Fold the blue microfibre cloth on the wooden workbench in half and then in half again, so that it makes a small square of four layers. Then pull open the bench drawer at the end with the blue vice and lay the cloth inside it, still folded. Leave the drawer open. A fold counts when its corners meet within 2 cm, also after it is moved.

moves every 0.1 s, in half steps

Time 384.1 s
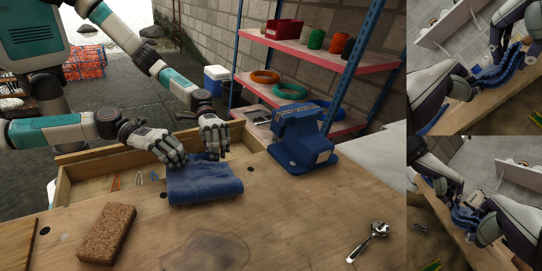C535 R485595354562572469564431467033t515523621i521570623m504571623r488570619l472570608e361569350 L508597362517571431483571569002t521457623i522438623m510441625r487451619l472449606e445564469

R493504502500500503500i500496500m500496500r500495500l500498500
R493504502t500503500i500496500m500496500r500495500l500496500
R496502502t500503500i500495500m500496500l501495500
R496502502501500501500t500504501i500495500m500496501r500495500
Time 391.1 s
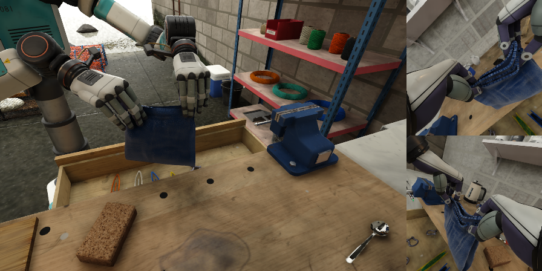C535 R465560351553585502571457444003t515537623i521556621m504554625r488545617l472550606e350553329 L491560360508593465477536591002t521458623i522440622m509442625r487451619l472449606e458548472

hold
hold
hold
hold
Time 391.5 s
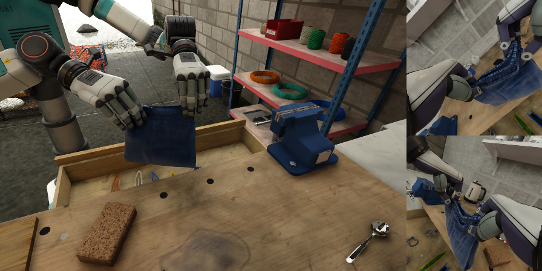C535 R465560351553585502571457444003t515537623i521556621m504554625r488545617l472550606e350553330 L491560360508593465477536591002t521458623i522440622m509442625r487451619l472449606e458548472

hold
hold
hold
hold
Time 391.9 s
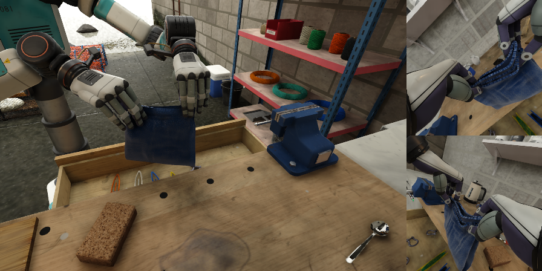C535 R465560351553585502571457444003t515537623i521556621m504554625r488545617l472550606e350553330 L491560360508593465477536591002t521458623i522440622m509442625r487451619l472449606e458548472

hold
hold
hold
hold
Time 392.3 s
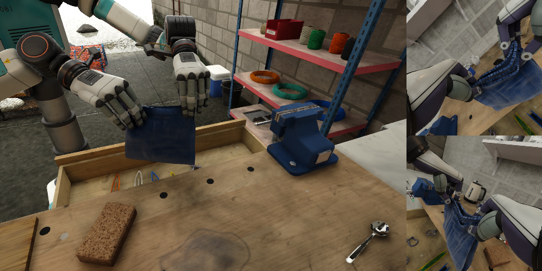C535 R465560351553585502571457444003t515537623i521556621m504554625r488545617l472550606e350553330 L491560360508593465477536591002t521458623i522440622m509442625r487451619l472449606e458548472

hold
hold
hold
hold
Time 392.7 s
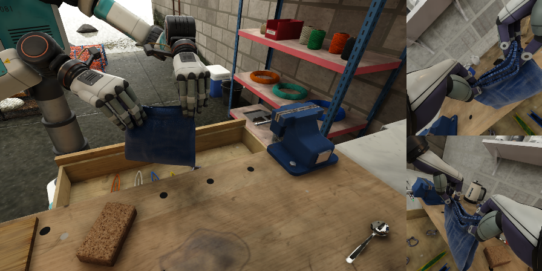C535 R465560351553585502571457444003t515537623i521556621m504554625r488545617l472550606e350553330 L491560360508593465477536591002t521458623i522440622m509442625r487451619l472449606e458548472

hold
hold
R497512503 L499512504
R496528504 L496528510
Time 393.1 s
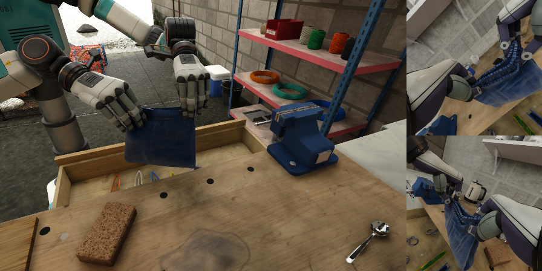C535 R465562352553585502571457444003t515537623i521556621m504554625r488545617l472550606e350554330 L491562360508593465477536591002t521458623i522440622m509442625r487451619l472449606e457549472

R497542506 L495542512
R497554506 L496552510
R497566503499500499500 L497566506497500500500
R499572501e482524516 L500572503
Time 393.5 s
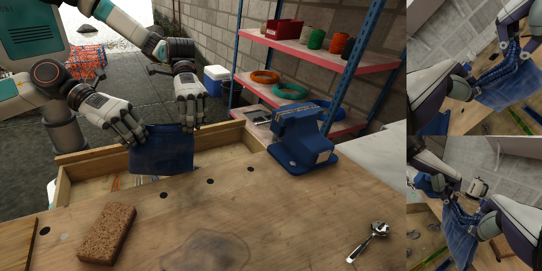C535 R464573353553585501571457444003t515537623i521556621m504554625r488545617l472550606e346559333 L490573362508593464477537590002t521458623i522440622m509442625r487451619l472449606e454554475

R497574500497500500500e484522518 L499574501497500497500
R499576499496500499500e486526522 L499574501497500497500
R499576501e489526525 L499576501497500500500
R499574501497500500500e490526526 L500576500497500500500
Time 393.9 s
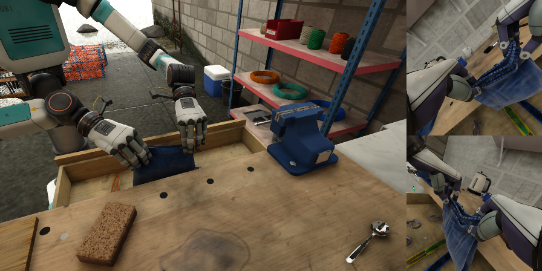C535 R464592353553585499571455445003t515537623i521556621m504554625r488545617l472550606e343564338 L490592362509592462478539589002t521458623i522440622m509442625r487451619l472449606e449560476

R499572504e492526527 L497574503496500499500
R495570509499502499500e493528529 L496570510
R491556519503502500500 L494556519503500500500
R487542529509500502500 L489542527507500501500
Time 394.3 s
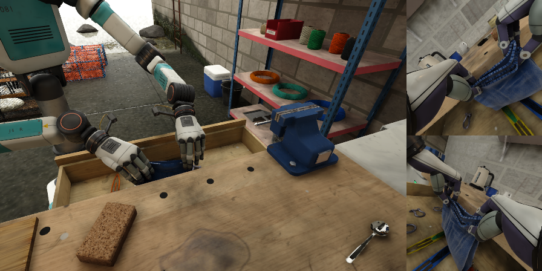C535 R463606356553585500570456444003t515537623i521556621m504554625r488545617l472550606e341570344 L489606365509592462478539590002t521458623i522440622m509442625r487451619l472449606e446564477

R485534535513500504500 L485532535507500501500
R484530539513500504500 L482530538509500502500
R484528539513500504500 L485530538509500502500
R485530538513500504500 L485530535509500502500
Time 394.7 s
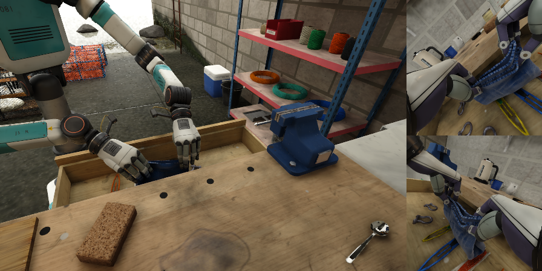C535 R460613364551586508572463441003t515536623i521556621m504554625r488545617l472550606e339574348 L486614373508595468477533592002t521458623i522440622m509442625r487451619l472449606e444565483

R485532538513500504500 L485532535511500502500
R483532536513500504500e492510515 L485534535513500504500
R486530530511500502500e495506512 L489532530511500502500
R489530527511500502500 L490530526509500502500
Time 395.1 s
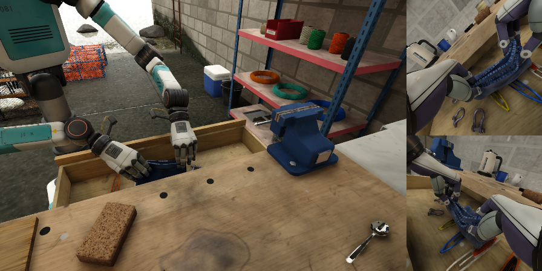C535 R456621372549586516572470438003t515536623i521555621m504554625r488545617l472550606e338576352 L483621380506597476477524594002t521459624i522440622m509443625r487451619l472449606e442566487

R489528525511500502500 L490530523509500502500
R490526523511500502500 L491530522509500502500
R493526520510500504500 L492526517509500502500
R494524516507500504500 L492522515507500501500
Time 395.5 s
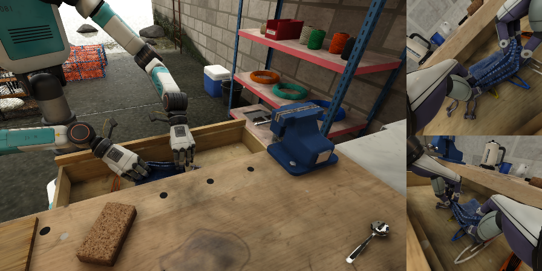C535 R455627377547585523573477435003t515536623i521555621m504554625r488545617l472550606e337578356 L481627385504598483476518595002t521459624i522440622m509443625r487451619l472449606e441567489

R494520513504500501500 L494520513507500501500
R495516512504500501500 L496518510507500501500
R496508507 L497510506504500501500
L499502501
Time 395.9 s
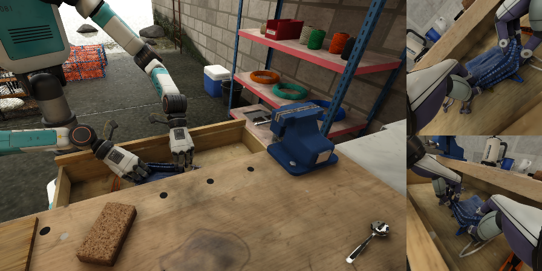C535 R454630379547585525573479435003t515536623i521555621m504554624r488545617l472550606e336579357 L480631387503599486476514596002t521459624i522440622m509443625r487451619l472449606e441567488

hold
hold
hold
R496500504503500500500 L499500504497500500500
R495500509 L496500510496500499500
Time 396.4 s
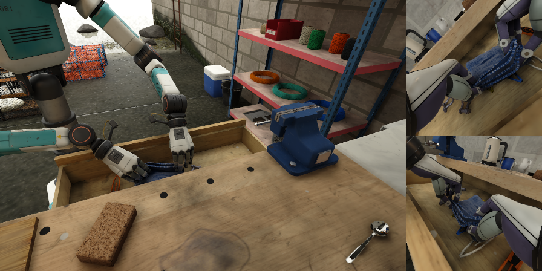C535 R453630380547585526573480435003t515536623i521555621m504554624r488545617l472550606e336579358 L480631388503599485476515596002t521459624i522440622m509443625r487451619l472449606e441567489

R494500513503500500500 L495502514494500497500
R494500516504500501500 L495502514494500497500
R494500513 L495502512493500499500
R495500512 L496500510
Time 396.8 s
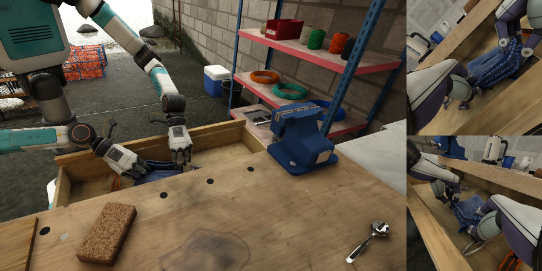C535 R452630383546584527573481434003t515536623i521555621m504554624r488545617l472550606e335580359 L479631390504598480476520595002t521459624i522440622m509443625r487451619l472449606e439568493

R496500507501500501500 L498500509499500499500
hold
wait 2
Rt506537479i499480491m501487493r500503501l500501501
Rt503518491i500495498m500501498r499511502l498510502
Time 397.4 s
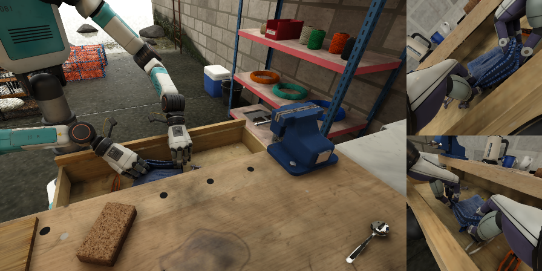C535 R452630383546584528573482434003t515536623i521555621m505554624r488545617l472550606e335580359 L479631391505598480476521595002t521459624i522440622m509443625r487451619l472449606e439568495

Rt500493499i500512502m499513499r497528504l499519502
Rt500484500i500516502m498517499r499529503l500524501
Rt500482499i500518501m499516498r501522500
Rt500485500i500513500m500511499l502509499 L499500499
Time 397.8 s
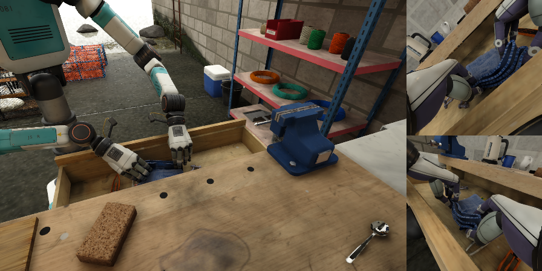C535 R452630383546585528573482434031t515525622i521570623m504571623r487574621l471573608e335580359 L479631391505598480476521595002t521459624i522440622m509443625r487451619l472449606e439568495

Rt500495500i500505500m500504500r501501499l501503499
Rt499500500i500499500
Rt500504500i500499500
R500500503t500509499i500497500m500498500r500496500l500496501
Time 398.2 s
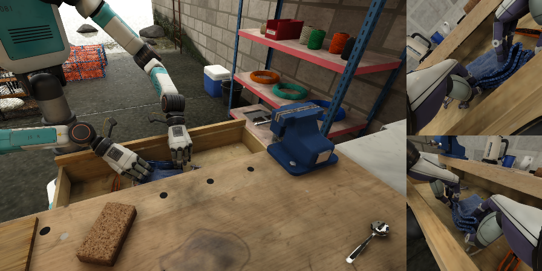C535 R452630383546584528573482434039t515520622i521575623m504575623r488575620l472576607e335580359 L479631391505598480476521595002t521459624i522440622m509443625r487451619l472449606e439568494

Rt501509499i500497500m500498499r500494500
R497498503t500506499l500496501
R496498502i500498500m500498500r500495500l500496500
R496500502m500498500
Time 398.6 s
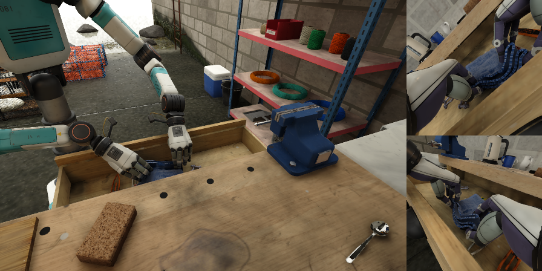C535 R451630384546584528573482434029t515528621i521572623m504573623r488569620l472571608e335580359 L479631391505598480476521595002t521459624i522440622m509443625r487451619l472449606e439568494

R497500500t500499501
R497498500r500498500l500499500
R494496500l500499500
R494496500i500499500m500499500r500498500l500498500
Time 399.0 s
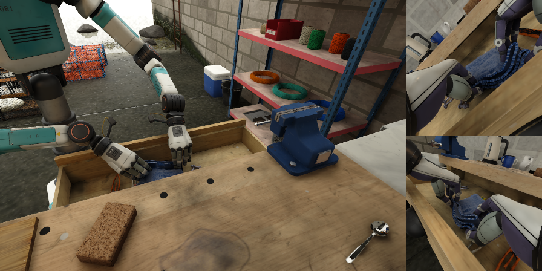C535 R451630384546584528573482434029t515527622i521571623m504571623r488567620l472569608e334580359 L479631391505598480476521595002t521459624i522440622m509443625r487451619l472449606e439568494

R492496500
R489496498e491496492
R484498497m500499500r500499500e488496489
R481498494l500499500e482496490
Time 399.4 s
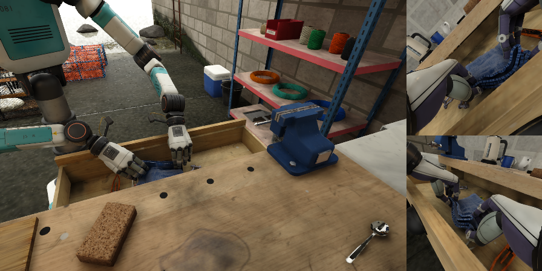C535 R448629383546584528573482434028t515527622i521571623m504570623r488565620l472567608e332580358 L479631391505598480476521595002t521459624i522440622m509443625r487451619l472449606e439568494

R478498491e478496491
R474496490t500497500m500501500r500506500l500506500e475494489
R473496489t500494500i500504500m500505500r500510500l500510500e474492487
R475494489e474490487
